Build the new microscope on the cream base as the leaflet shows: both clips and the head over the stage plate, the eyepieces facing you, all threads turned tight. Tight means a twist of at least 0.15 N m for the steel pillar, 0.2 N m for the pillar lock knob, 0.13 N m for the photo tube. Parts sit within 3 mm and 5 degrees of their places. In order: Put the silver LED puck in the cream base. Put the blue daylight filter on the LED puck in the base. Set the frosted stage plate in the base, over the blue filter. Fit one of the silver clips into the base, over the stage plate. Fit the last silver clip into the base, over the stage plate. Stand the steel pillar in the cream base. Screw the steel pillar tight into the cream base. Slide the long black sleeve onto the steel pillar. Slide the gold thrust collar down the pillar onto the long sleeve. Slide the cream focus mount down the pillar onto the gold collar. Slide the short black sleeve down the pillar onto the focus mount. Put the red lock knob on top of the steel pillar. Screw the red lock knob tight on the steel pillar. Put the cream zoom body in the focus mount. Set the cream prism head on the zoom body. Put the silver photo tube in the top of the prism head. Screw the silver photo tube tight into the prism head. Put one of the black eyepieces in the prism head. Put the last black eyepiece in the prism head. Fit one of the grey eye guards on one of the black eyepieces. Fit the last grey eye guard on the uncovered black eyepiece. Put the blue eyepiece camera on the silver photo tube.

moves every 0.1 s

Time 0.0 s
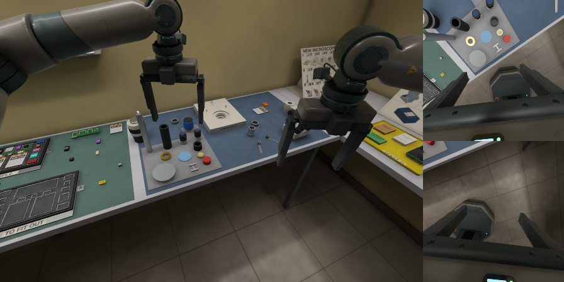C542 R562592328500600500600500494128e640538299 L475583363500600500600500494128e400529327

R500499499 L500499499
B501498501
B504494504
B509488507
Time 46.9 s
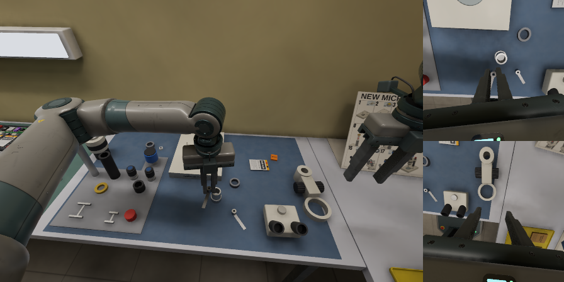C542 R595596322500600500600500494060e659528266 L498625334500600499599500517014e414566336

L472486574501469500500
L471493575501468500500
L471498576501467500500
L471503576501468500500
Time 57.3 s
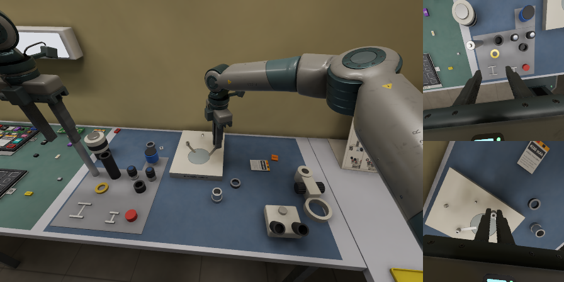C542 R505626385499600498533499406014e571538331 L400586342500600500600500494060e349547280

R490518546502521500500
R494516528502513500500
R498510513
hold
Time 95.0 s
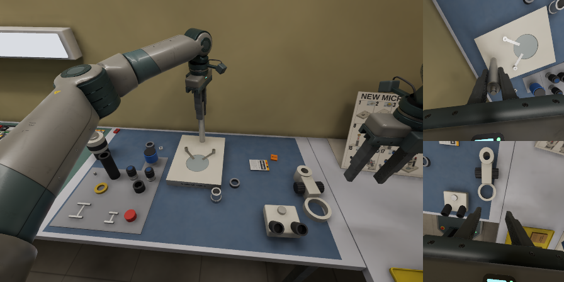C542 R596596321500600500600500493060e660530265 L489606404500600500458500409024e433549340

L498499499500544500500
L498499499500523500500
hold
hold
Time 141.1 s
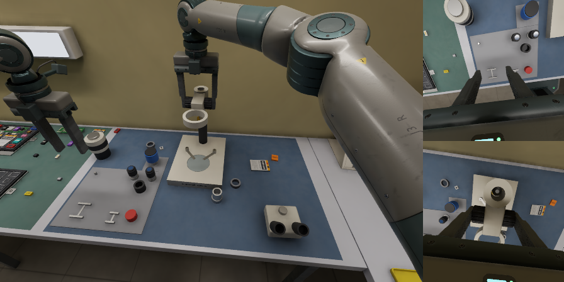C542 R489588390500600501600500492092e547525327 L401596342500600500600500493061e348541276

hold
hold
R501512498
R501527498
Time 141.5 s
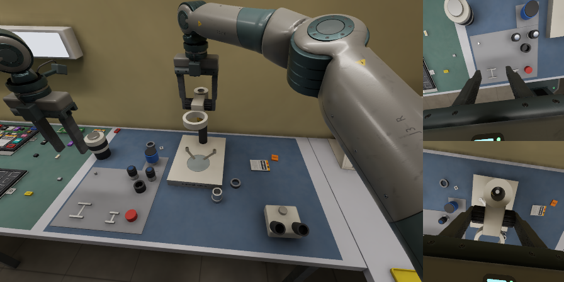C542 R489590390501600501600500492092e548526327 L401596342500600500600500493061e348541276

R501539498
R501538498
R501531498
R501521498
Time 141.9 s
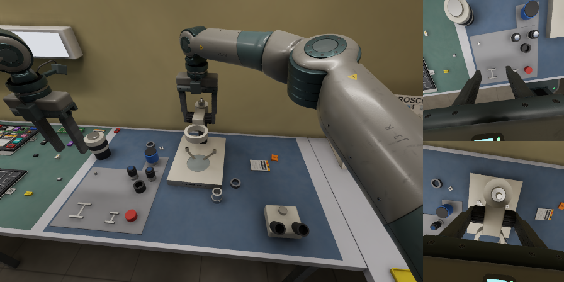C542 R489604390500600501600500492092e550533329 L401596342500600500600500493061e348541276

R501511498
hold
hold
R501498498500500501518
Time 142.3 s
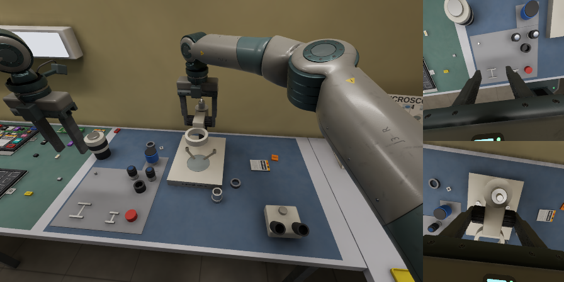C542 R489606390500600501600500492092e550534329 L401596342500600500600500493061e348541276

hold
hold
R501500499
hold
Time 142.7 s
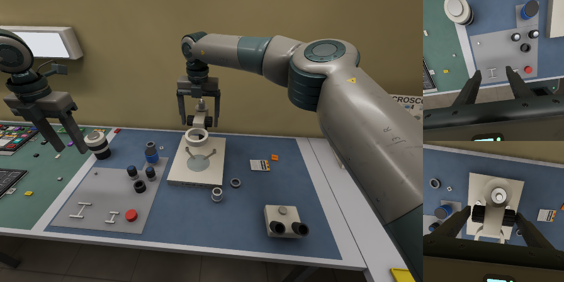C542 R489606390500600501600500492110e551535330 L401596342500600500600500493061e348541276

hold
hold
R501499498
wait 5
R501498499
hold
hold
hold
R501479499 L512495499
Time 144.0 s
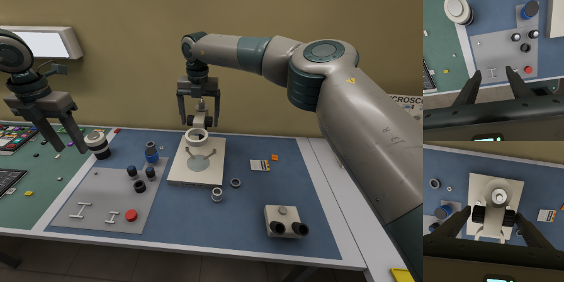C542 R489606390500600501600500492110e550535330 L401596342500600500600500493061e348541276

R502458497 L525494500
R510441492 L544506501
R521440484e519462491 L557523501500499500495e521494536
R538451474 L562538502e525497540
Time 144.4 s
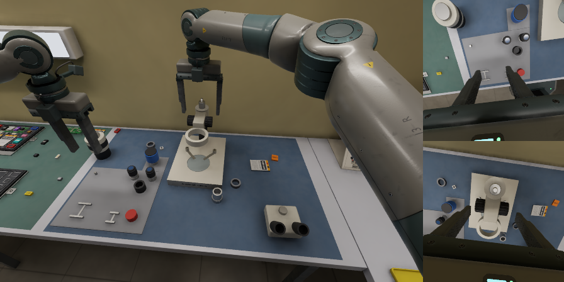C542 R492590389500600501600500492110e553525328 L413599343500600500600500493057e353539285

R552465465 L560546502
R562479457 L554555501
R567488453499500500460 L547563501
R570495451499500500460 L533564500
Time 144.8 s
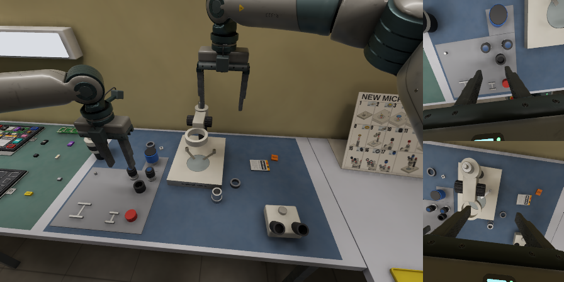C542 R511580376500600502600501492101e579514323 L432617344499600500600501494056e361542299

R571500450499499500460e580492473 L519559500e513525519
R571503450499499500489e577496469 L508541500e506517509
R571506450e573500466
R571508450e571506463 L501505499
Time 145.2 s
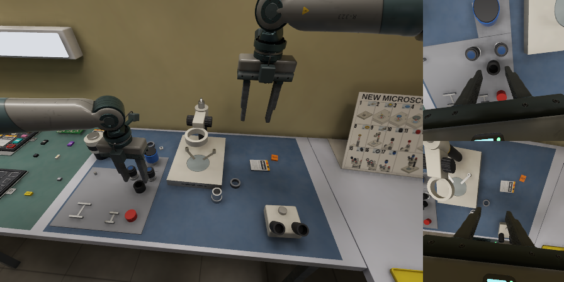C542 R536581360499600502600501493060e608511312 L437634345500600500600500494056e365548304

R571510451e569510459
R571512451e565514456
R571514451e563518452
R571516451498499499500e561522448
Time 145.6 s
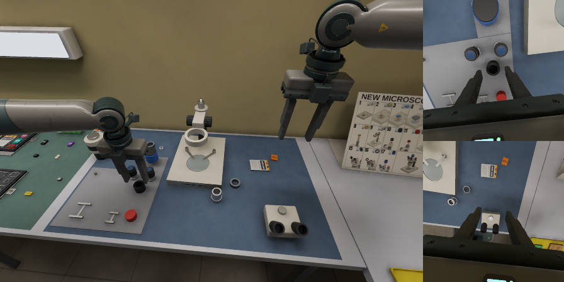C542 R561585344499600502600501493060e633515297 L437634345500600500600500494056e364549304

R570517452e557525445
R568519453e553529443
R564520456e547531442
R553519462e538530449
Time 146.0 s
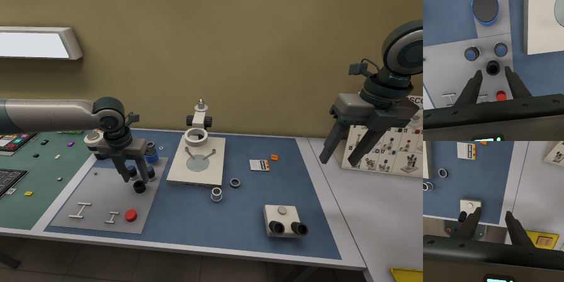C542 R585591329500600501600501494060e653524277 L437634345500600500600500494056e364549304

R541517471e527525460
R524512482e515515477
hold
R503502497
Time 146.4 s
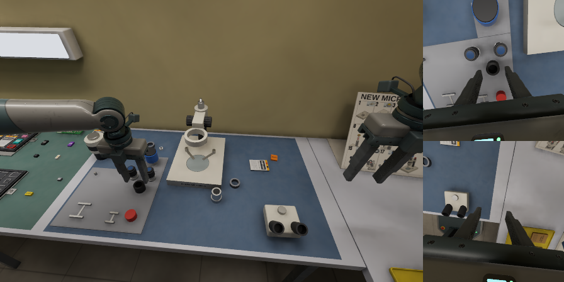C542 R596596322500600500600500494060e660531266 L436634345500600500600500494056e364549304

hold
hold
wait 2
R499499500
hold
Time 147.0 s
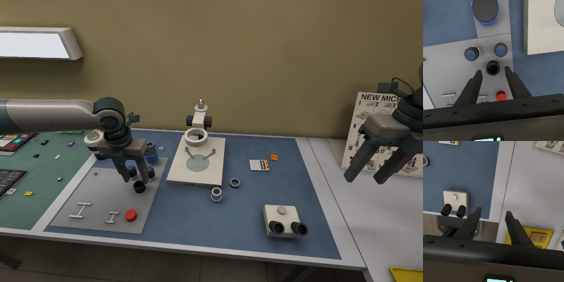C542 R596596321500600500600500494060e660531266 L437634345500600500600500494056e364549304

hold
R499499499
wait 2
L499510499
L499522500
